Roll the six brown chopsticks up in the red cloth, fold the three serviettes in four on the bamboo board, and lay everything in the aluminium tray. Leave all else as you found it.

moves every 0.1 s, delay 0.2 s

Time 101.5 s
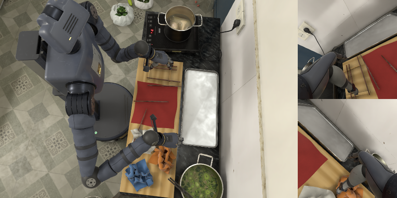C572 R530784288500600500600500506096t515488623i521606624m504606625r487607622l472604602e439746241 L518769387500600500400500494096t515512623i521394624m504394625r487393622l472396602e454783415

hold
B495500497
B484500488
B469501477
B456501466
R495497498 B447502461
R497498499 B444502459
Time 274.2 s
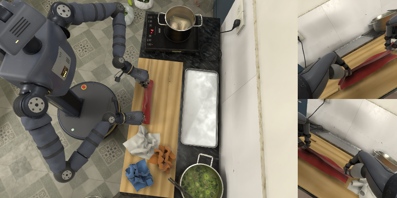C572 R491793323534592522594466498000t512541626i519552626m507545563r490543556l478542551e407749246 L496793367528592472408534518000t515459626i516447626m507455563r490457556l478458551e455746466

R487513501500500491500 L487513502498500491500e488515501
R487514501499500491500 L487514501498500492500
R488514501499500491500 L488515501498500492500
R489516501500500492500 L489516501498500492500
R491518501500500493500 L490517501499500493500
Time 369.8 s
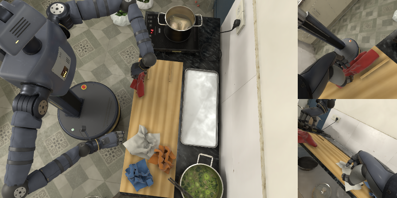C572 R462793295547584528581447523014t515527624i515567625m507544574r490540566l479539559e372721231 L491790389526597496595474482029t515475625i521431626m504431625r487430622l472429609e474713450

L496498504500485500500
L496498504500485500500e496496510
L496497504500484501500
L497497505500484501500
L496497505500485500500
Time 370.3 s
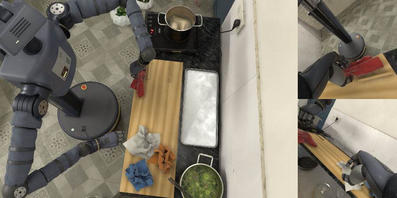C572 R462793295547584528581447523014t515527624i515567625m507544574r490540566l479539559e372721231 L489788391527596503596473510029t515475625i521431626m504431625r487430622l472429609e471712457

L496497505500485500500
L497497504499485500500
L496497504500485500500
L496497504500484500500
L497497504500484501500
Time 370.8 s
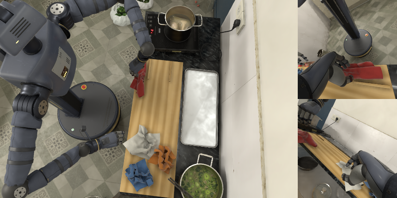C572 R462793295547584528581447523014t515527624i515567625m507544574r490540566l479539559e372721231 L487786394524596511588473540029t515475625i521431626m504431625r487430622l472429609e468712463

L497497505499485501500e493497511
L496497505499485500500e493495511
L496498505500485500500
L497498504500484500500
L497497504500484500500
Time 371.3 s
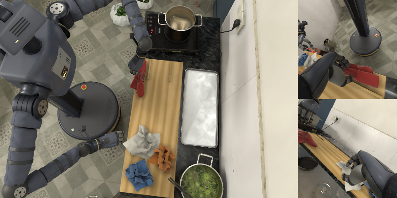C572 R462793295547584528581447523014t515527624i515567625m507544574r490540566l479539559e372721231 L485784396520597516574474562029t515475625i521431626m504431625r487430622l472429609e465710469

L497497505500485501500
L497497505499485501500
L496498505497485501500
L496500505495486501500
L496501506494486501500
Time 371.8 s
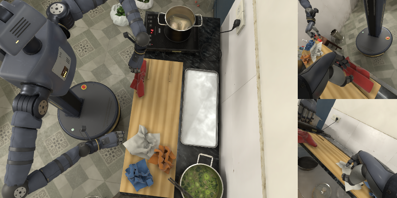C572 R462793295547584528581447523014t515527624i515567625m507544574r490540566l479539559e372721231 L483783399513597521551475582029t515475625i521431626m504431625r487430622l472429609e460710475

L496501506494486501500e484500517
L496501506493486502500e484501515
L496501506493487502500e482501517
L495502506493487502500
L495502506493486501500
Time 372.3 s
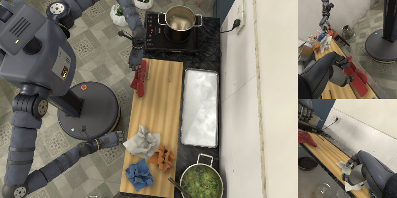C572 R462793295547584528581447523014t515527624i515567625m507544574r490540566l479539559e372721231 L480783401506599512528487595029t515475625i521431626m504431625r487430622l472429609e452711484

R500499501 L495501506493486501500
R499500505500501499500 L495502506493486502500
R498500511 L495502506493486502500
R497501518501501498500 L495502506493487502500
R496501522502502497500 L495501506493487501500
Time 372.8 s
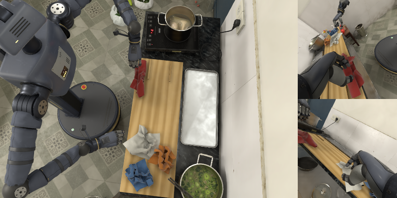C572 R462793297548583528581446523014t515527624i515567625m507544574r490540566l479539559e372722231 L477784404501600500502500600029t515475625i521431626m504431625r487430622l472429609e442712492

R495501524502502497500e504518504 L495501506493486501500
R495501525502501498500e504519505 L495502506493486502500
R496501525502501498500 L495502506493486502500
R496502524502502497500 L495502506493487502500
R496501524502502497500 L495502506493487502500
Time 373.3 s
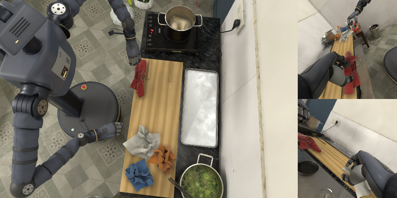C572 R460794309552580529579442519014t515527624i515567625m507544574r490540566l479539559e373731233 L475785407500599487476512596029t515475625i521431626m504431625r487430622l472429609e431713498

R495501524502502498500 L495502506493486502500
R495501525501502498500 L495502506493486501500
R496501525501501497500 L494502506493487501500
R497501524502501497500 L494504506493487499500
R497502524502501497500 L495506506493488497500
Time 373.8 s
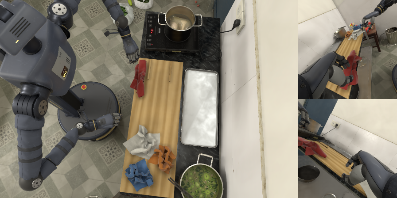C572 R458794323557577530577438514014t515527624i515567625m507544574r490540566l479539559e373744238 L472786410502597474452524585029t515475625i521431626m504431625r487430622l472429609e421712502

R498502524502501497500e503523515 L495505504493491496500
R499502523501501498500 L497502502
R500502514
R500501505
hold
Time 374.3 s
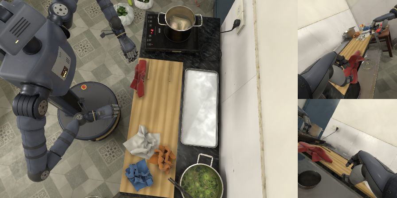C572 R457795335561573531574434511014t515527624i515567625m507544574r490540566l479539559e374757246 L470788412510593465441534574029t515475625i521431626m504431625r487430622l472429609e414711504

hold
R499501510501500498500 L500501501499499499500
R500502519501501497500
R500502515
hold
